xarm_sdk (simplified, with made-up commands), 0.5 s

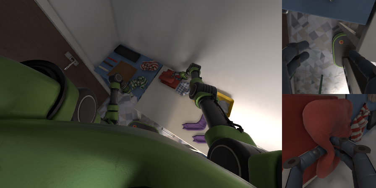R 720 -132 841, 19 70 -69, 18 67 72, 2, tips 0 -10 142, 12 9 147, -12 9 147. L 372 244 860, 0 2 -100, -18 -98 -2, 75, tips 0 47 146, 12 -45 146, -12 -45 147. Base. Camera 90 18 1670, 37 12 -92, 31 -95 0
right.set_servo_cartesian([719.8, -132.3, 840.6, 133.8, 0.1, 165.1])
right.set_gripper_position(12)
right.move_thumb(0.0, -10.0, 142.4)
right.move_index(11.5, 8.6, 146.8)
right.move_middle(-11.5, 9.3, 147.0)
left.set_servo_cartesian([372.2, 244.1, 860.4, -178.9, 0.0, -10.4])
left.set_gripper_position(505)
left.move_thumb(0.0, 46.8, 145.6)
left.move_index(11.5, -45.0, 146.4)
left.move_middle(-11.5, -45.3, 146.7)
base.move(0.0, 0.0, 0.0)

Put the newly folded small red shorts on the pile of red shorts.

right.set_servo_cartesian([714.3, -151.6, 830.9, 135.1, 0.2, 165.1])
right.set_gripper_position(0)
right.move_thumb(0.0, 14.5, 128.8)
right.move_index(11.5, -15.2, 133.1)
right.move_middle(-11.5, -16.4, 133.0)
left.set_servo_cartesian([372.0, 244.0, 860.6, -179.0, 0.0, -10.4])
left.set_gripper_position(509)
left.move_thumb(0.0, 46.7, 145.6)
left.move_index(11.5, -45.4, 146.4)
left.move_middle(-11.5, -45.7, 146.7)
